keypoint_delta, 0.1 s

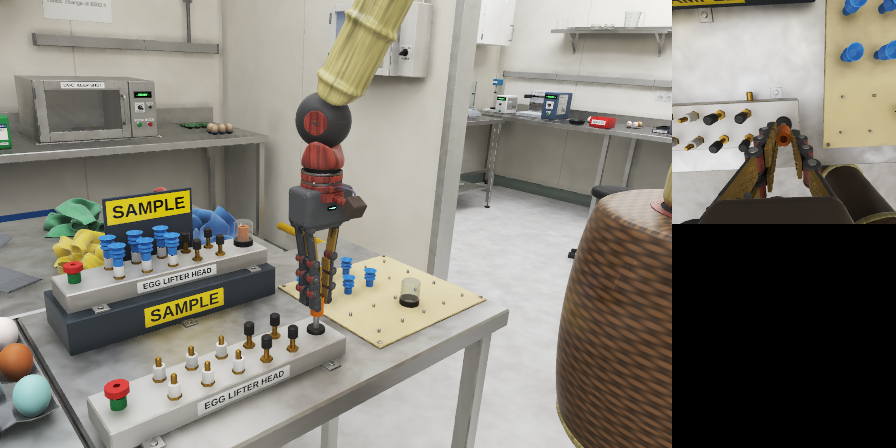R -11 367 767, 1 100 -1, 76 0 65, 19. Base. Camera 1319, 1 31 95, 100 -5 0

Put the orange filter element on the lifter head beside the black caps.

R501510500513501513484501488 B500500500
